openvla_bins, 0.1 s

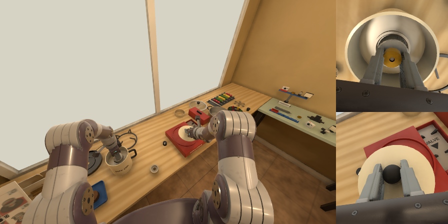R 146 127 790, -25 4 97, 94 -20 26, 31. L -329 284 727, 0 78 63, -67 -47 58, 30. Base. Camera 812, 0 -77 -63

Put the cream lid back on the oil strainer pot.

128 128 128 128 128 128 0 127 129 128 128 150 145 3 128 128 128
